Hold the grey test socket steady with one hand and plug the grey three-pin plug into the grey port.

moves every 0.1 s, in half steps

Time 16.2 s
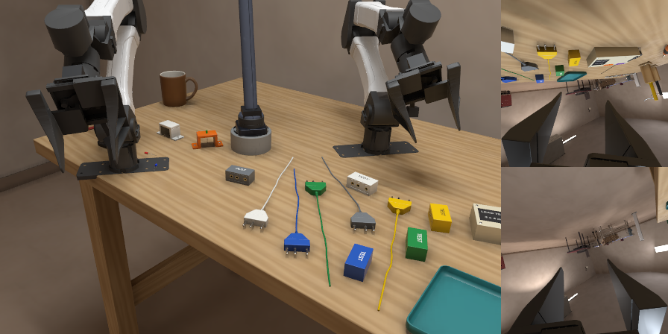C527 R443582394520553417598490518075 L589581437507554416593466486075

L500500500500500500489
R507502507504502501500 L489506495503500502500
R518506520510506500500 L471516485507498507500
R534510538520510499500 L446530470515494513500
R552514555528514498500 L424542455522492520500
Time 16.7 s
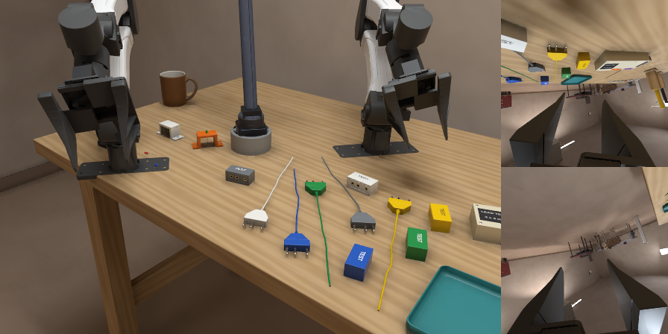C527 R448583399518559422598488513075 L583585433506560420595472486064

R561518567533518498500 L408550446526492523500
R564518569534520500500 L402556444527492524500
R563518570534520500500 L401560446527492524500
R563518568534520500500 L404562446527492524500
R564520569534520500500 L418558450522492520500
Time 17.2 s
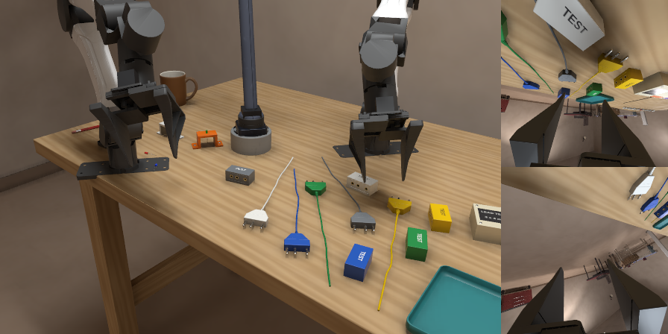C527 R463588415509579439599486496075 L561598421497576435599494488064

R564520569534520500500 L436552458519494515500
R566520570534520500500 L462536474510498510500
R569520569534520500500 L482518487
R570520571534520500500
R569522572536520498500 L497500498
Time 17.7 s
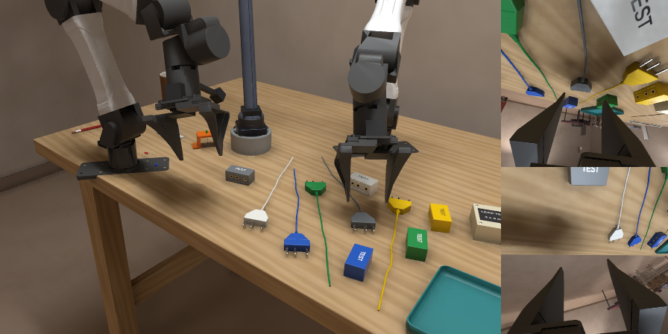C527 R477592431501593463597490478075 L554604417494580440599499490064

R569524572536520498500
R571524573537518496500
R572524572537518496500
R569526572536518498500
R562528565531516497500
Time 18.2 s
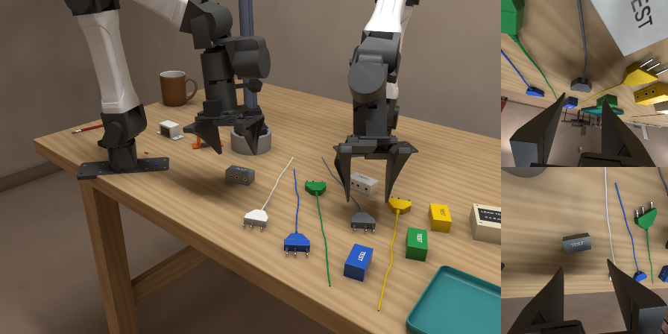C527 R493598448499600491592497462075 L554604417494580440599499490064

R550526551526512498500
R534518531516508499500
R519510515
hold
hold
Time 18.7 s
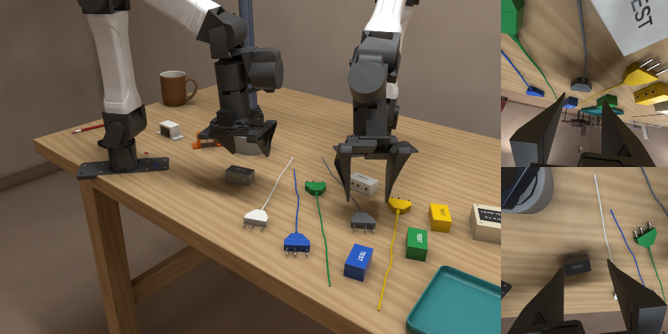C527 R498601453499600500591501458075 L554604417494580440599499490064

R501502498 L496500495
R492510494504502505500 L492510487501500503500
R480520494506502509500 L489524480503498507500
R474528492508502513500 L488534479
R476532493506500512500 L490536483502500504500
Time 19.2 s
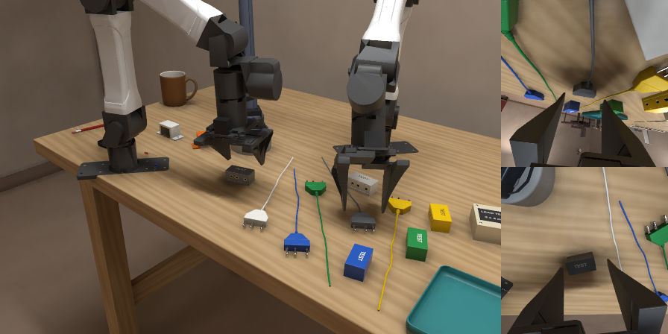C527 R495605452493600503590508456075 L553608413493581441600502490064

R482534495506500509500 L495532489
R488534496504500508500 L498528496
R494528498
R497522501
hold
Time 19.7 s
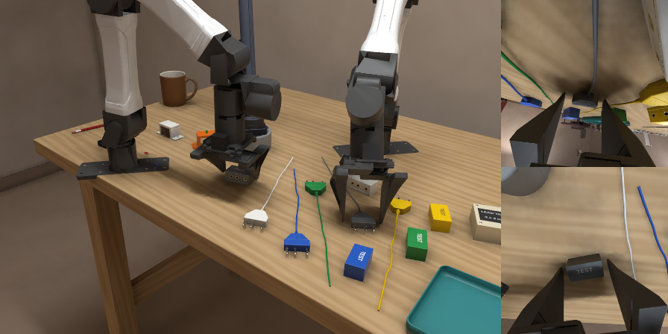C527 R492611451489599505589513456075 L552612413492581442599502490064

R500506500
hold
R500502500500500500460 L498502499501500503460
R498502499500500500460 L498502499501500503460
R498500499500500500460 L498502499500500500460
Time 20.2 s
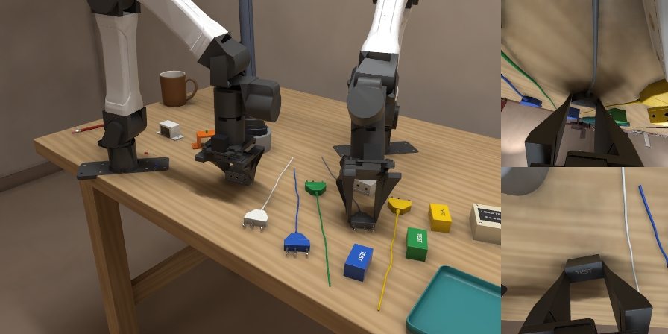C527 R492611451489599505589512456054 L552612413492581442599503490041

R500500500500500500460 L498502499500500500460
R500500500500500500490 L501502498500500500490
R500500500500500500490 L500502500500500500490
R500500500500500500490 L498502499500500500490
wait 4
R511496481503484499500
R521492466507466497500
R520494468508436496500
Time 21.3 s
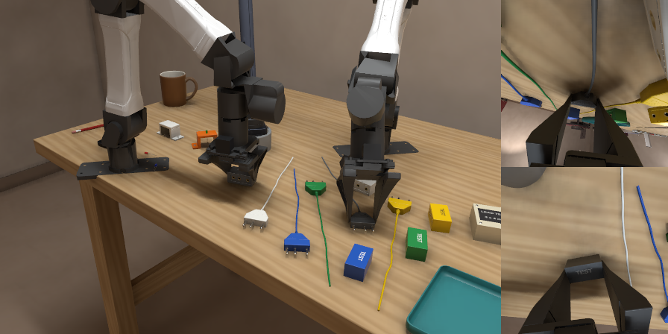C527 R494611448489599506593512465054 L552612412492581442599503490041

R509496484511410495500
R502500494512396494500
R499500497512390494500 L500500500
R501502498513388492500 L496492502500506500500
R501500498512392494500 L492482504500514500500
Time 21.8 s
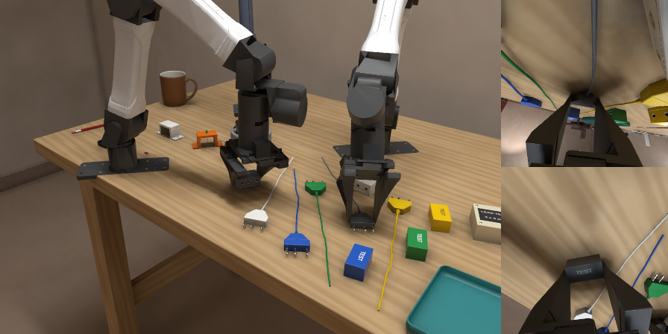C527 R495610446489599505589507544054 L552612413491581442599503489041

R500500500511406495500 L485474504499526502500
R503502499509424494521 L478472507499534502500
R506504499506454495500 L473474511499540502500
R507504500502478497500 L475478512500540500500
L475482512500542500500
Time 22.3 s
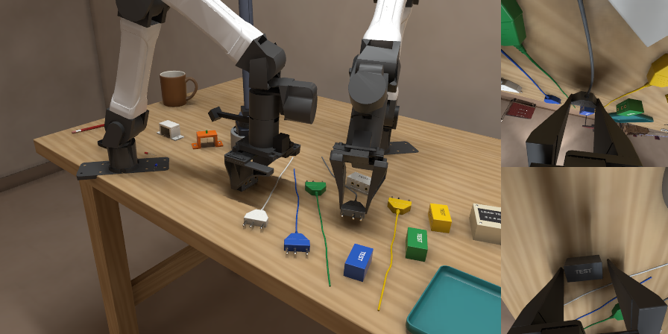C527 R495610446488599506556502583075 L547607415476581446593504464041

R503500499499500497500 L475484512500542500500
R503502499496500492500 L475486512499542502500
R499504502490500486500 L475486512499540502500
R496504502484500477500 L473486511499540502500
R494504505481500472500 L473488511499540502500
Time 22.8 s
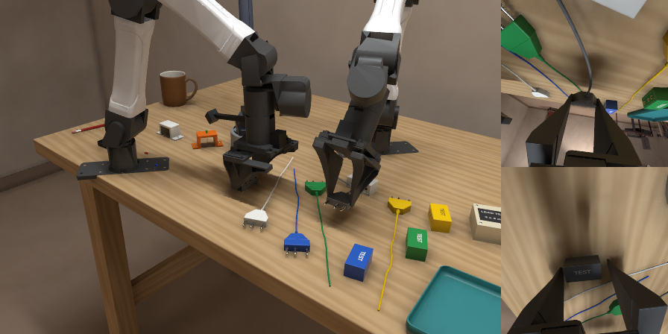C527 R495611446497600501555501583075 L541603417459580457576504436041

R494504505477500467500 L474490513500540500500
R492504504477500467500 L474490513500540500500
R492502504475500466500 L474490513500542500500
R492502504474500467500 L474492513499542502500
R492502504476500468500 L473494515499540502500
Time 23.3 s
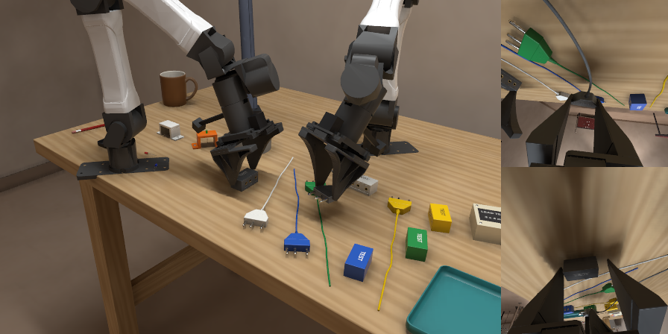C527 R494612448525595482555501584075 L536601421447580472551504414041

R491502503476502468500 L473494515501540503500
R491502503474502467500 L472494512502540501500
R493500503474500467500 L472496512500540500500
R493500503476500468500 L471498514499540502500
R493500503476500471500 L470500516499540502500
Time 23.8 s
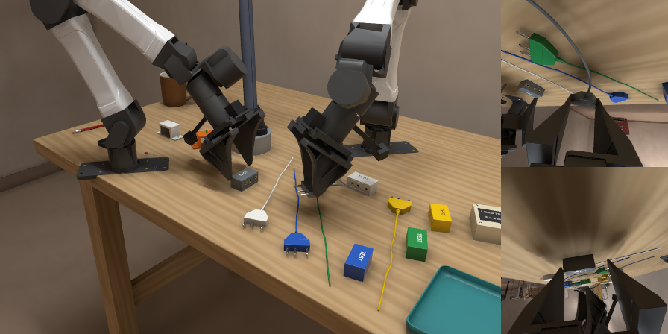C527 R493612449550580466555502584075 L529600424441580490522504402041

R493500500480502479500 L468504514499540502500
R494500498488502489500 L468508514500538500500
R496500499495502497500 L476508510502526501500
L487504505502514501500
L496500502
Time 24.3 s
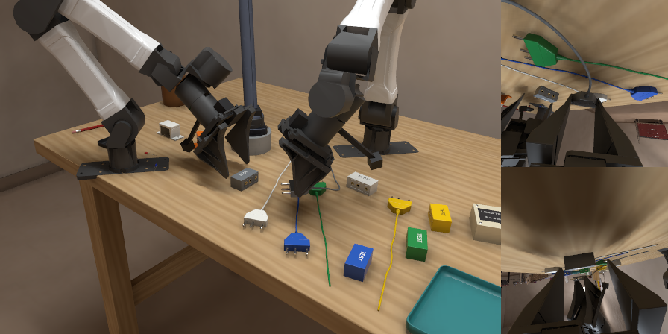C527 R492612449557571459555504584075 L524602426440580505498505400041

hold
R498502496
R504506488498508499500
R513508482497514498500
R515512479496516499500
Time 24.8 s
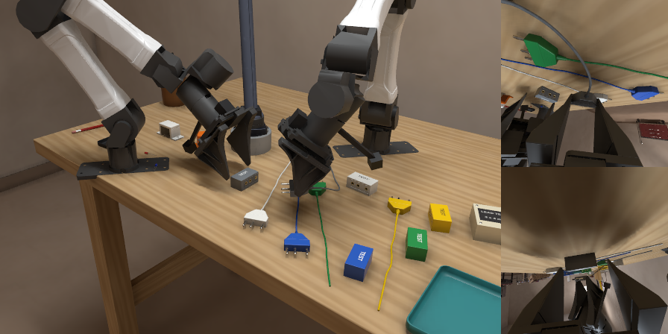C527 R493613447556570456558504581075 L524602426440580506497505400041

R511512481497512501500
R505508489
R503504495
hold
R501500498500502500460
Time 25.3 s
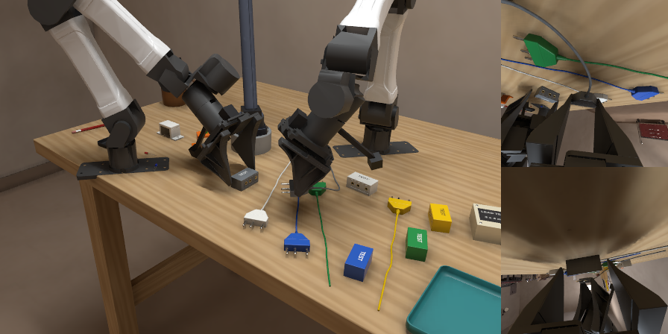C527 R495614445553570453562505578075 L524602426440580506497505400041

R500500500500502500460
R500500500500500500460
R500500500500500500490
R500500500500500500490
R500500500500500500490
R500500500
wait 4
R501480498500498500500 L497486501
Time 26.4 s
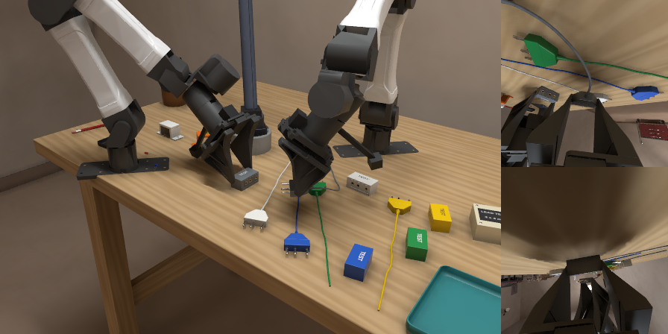C527 R495614445553570452563505578054 L524601426440580506497505400041

R502462494501494498500 L496478499499502502500
R505450479504482498500 L483492500499506502500
R507450466507470497500 L470514501498510503500
R509460455508464496500 L463522501499510502500
R510472451509462494500 L464518499
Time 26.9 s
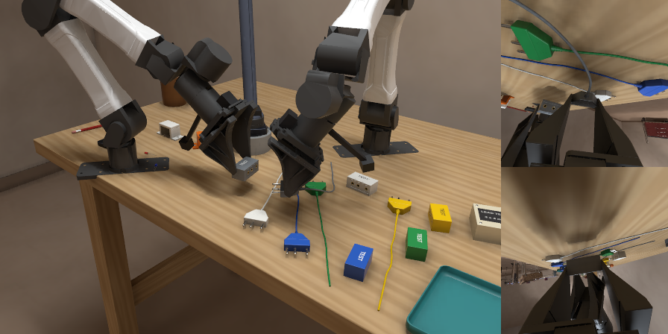C527 R495605439561572467548500588054 L519602426440579508492504400041

R508484450507460493500 L476510500
R509490448506458492500
R512492448504458491500
R514494449504462488500 L498500499
R510496454502466490500
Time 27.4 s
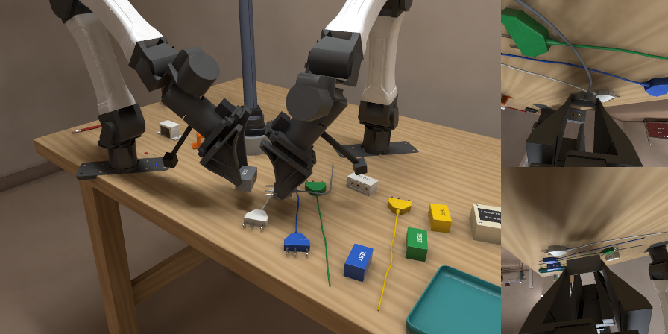C527 R497604428570571492519493598054 L516603427440579508491504400041

R507498466501474491500
R505498479
hold
R505496496499498497500
hold
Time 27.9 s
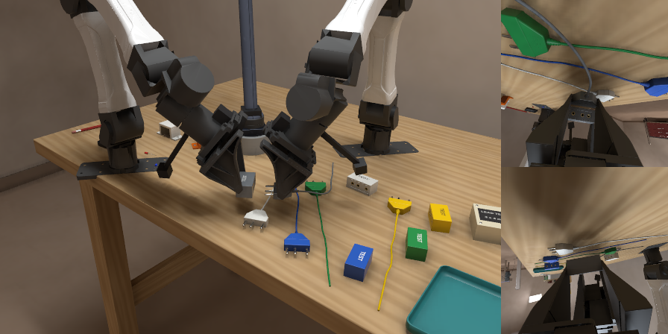C527 R497604425572569498510492599054 L516603427440579508491504400041

hold
L495494497499500502500
L491488496499502504500
L488482496498504506500
L486482500500504507500
L486486500
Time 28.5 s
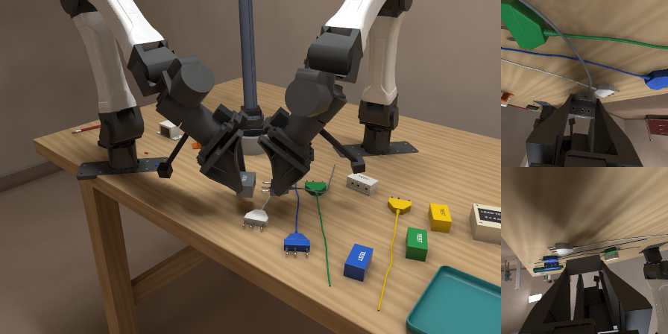C527 R497604424572569498510492599054 L515600426437577509489503401041

L483492500
hold
hold
L497500501
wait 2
L496500499
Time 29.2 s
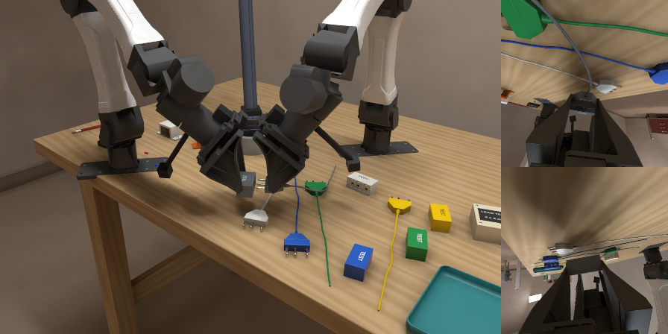C527 R497604424572569498510492599054 L512599427437577509489503401041

L494498498
L492498497
R504498498 L491498499
R508494496498498496500 L484496501499500502500
R511490495496496495500 L478494500499502504500
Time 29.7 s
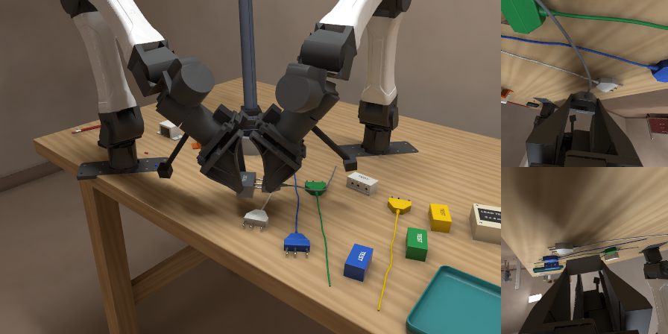C527 R497604424573569498510492599054 L511599427437577509489503401041

R511490495496496495500 L481494499
L484494499
R512490494496498492500
hold
hold
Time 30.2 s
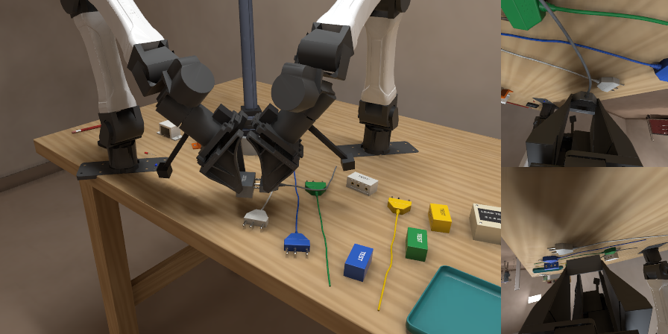C527 R497604425572569499510491599054 L510599427437577510489503401041

R529474486491494482500 L462482498496506519500
R547460481484490470500 L437468500494512533500
R563444476479486461500 L416456502494518544500
R577426470474484453500 L399442505492524553500
R588408464468480444500 L381424507490530564500
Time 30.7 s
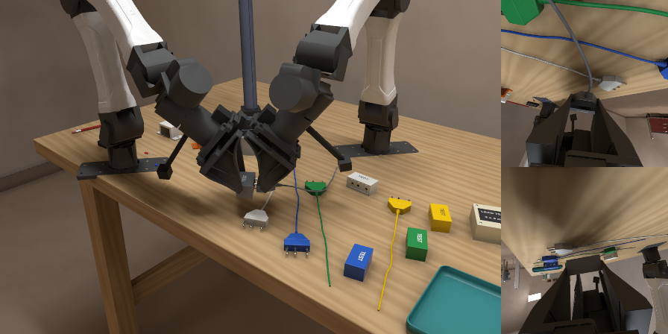C527 R498603425575567500509491599054 L507599428435575510488503401041

R598396461463478438500 L369412509489534572500
R599394459460480438500 L369410507
R597394458 L376412504487532571500
R598392453459478443500 L378410501485534570500
R599392452459474443500 L376410499487536571500
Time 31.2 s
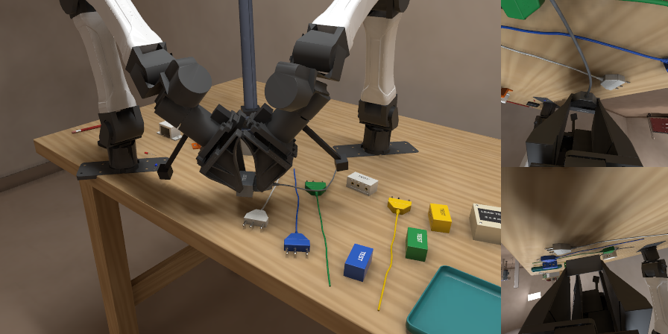C527 R499603426576565500508490599054 L506598429435575511487503401041

R599392452459476443500 L376410499487534571500
R600394455459480443500 L375412501487532571500
R600396455459478443500 L375414501485534570500
R598396453459474443500 L374414500485536570500
R598396453459476443500
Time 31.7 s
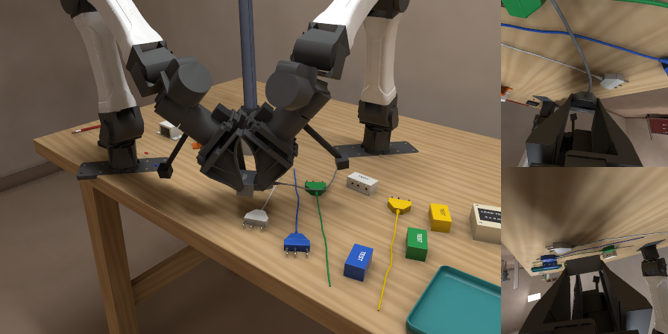C527 R499602426576566501508489599054 L506598428435575511488504401041

R597400455458478444500 L379418499485534570500
R585416459463482452500 L395430498485528560500
R571432461469486461500 L412446493489522548500
R554450467474490470500 L431460491489516536500
R538466473479492481500 L451474490492512526500
R522482479485494490500 L471486489493506514500
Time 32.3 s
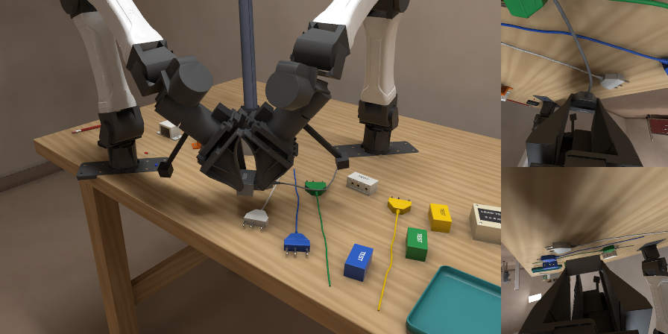C527 R498603426574567500509489599054 L507598428436576511488504401041

R509494484490498498500 L486496488494502505500
R508496488491498499500 L488498489495502504500
R508496488 L487498491
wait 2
R495506497497498505500 L503506495498498496500
R483516503500500510500 L521514495498496489500
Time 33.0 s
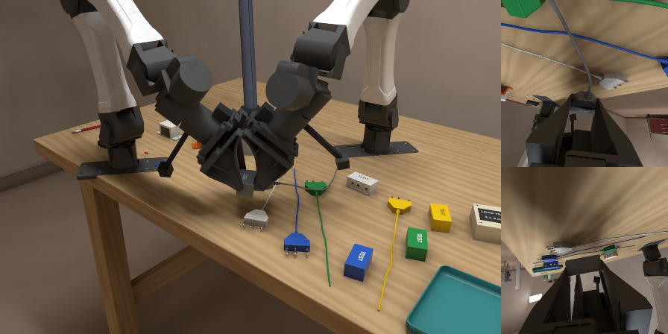C527 R497603425573568499510490599054 L508599427437577510489504401041

R481518504502502511500 L522514496499496487500
hold
R483514507
hold
R484514506500500510500 L517512500
R492508502498498506500 L507506500499498494500
R500500500496498502500 L498502499498500499515
R501500498496498502500 L497502498
R499500497496498502500
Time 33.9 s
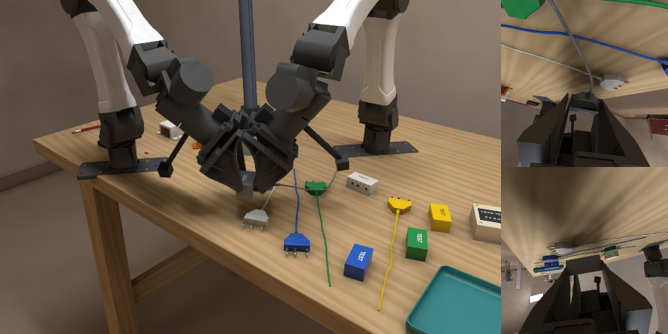C527 R497604425573569498511491599054 L508599428437577511489505401056

L499500494
L501498496
L513490495
R502500501 L532480496
R497506518497502501500 L556466500
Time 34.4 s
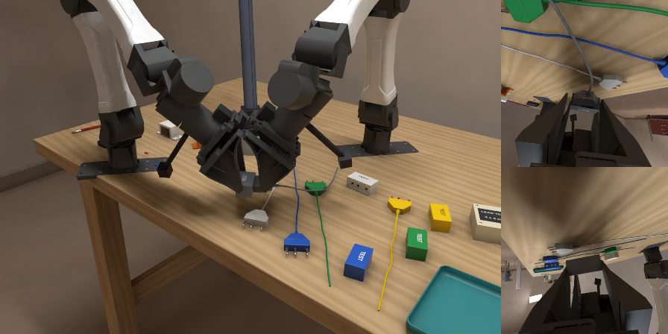C527 R497604425572569499510491599054 L510598427437577510489504401056

R494516537497510501500 L575454504499500502500
R491528562496518502500 L586448506
R489534575495522504500 L586446509
R489536572495520504500 L574454510
R490534556496518502500 L556464507
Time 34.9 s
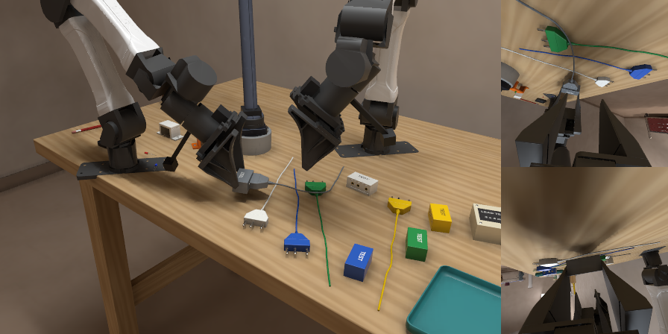C527 R495610438570570489522494597054 L529587428437577509489503401056

R493528534496512502500 L531478504
R496520519497508501500 L513490502
R499510509
R501504503500502500521
hold
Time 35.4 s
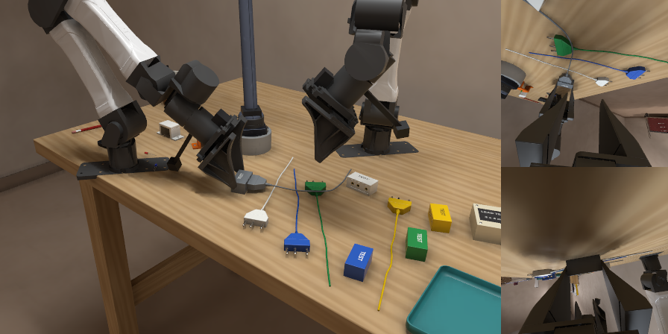C527 R494615443569571484527496596063 L533584428437577509489503401056

hold
hold
R501496498
R498482496
R490464493
R479444485501500498500
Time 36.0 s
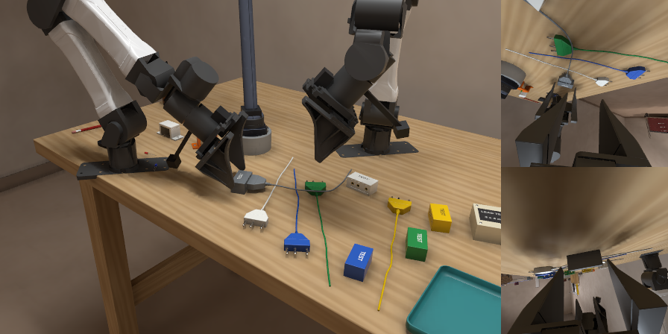C527 R493612443569571483528496596075 L533584428437577509489503401056

R465430481504500498500
R452426474504500498500
R444426471505500496500
R443430470505500496500
R446434470506498495500
